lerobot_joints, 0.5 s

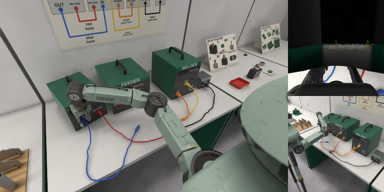R joints 11 97 -78 77 84 -95 51, 804 292 933, 22 6 -97, 26 -96 0, 37. Torso joints 621. Base. Camera 170 253 1552, 68 -37 -63, -48 -88 0
{"j1.pos": 10.8, "j2.pos": 96.8, "j3.pos": -78.2, "j4.pos": 77.2, "j5.pos": 83.5, "j6.pos": -94.7, "j7.pos": 50.7, "grip.pos": 30, "t1.pos": 620.6, "forward.pos": 0.0, "left.pos": 0.0, "turn_left.pos": 0.0}

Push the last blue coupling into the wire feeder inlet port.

{"j1.pos": 18.3, "j2.pos": 102.1, "j3.pos": -74.7, "j4.pos": 86.9, "j5.pos": 89.3, "j6.pos": -100.7, "j7.pos": 65.9, "grip.pos": 30, "t1.pos": 620.0, "forward.pos": 0.0, "left.pos": 0.0, "turn_left.pos": 0.0}
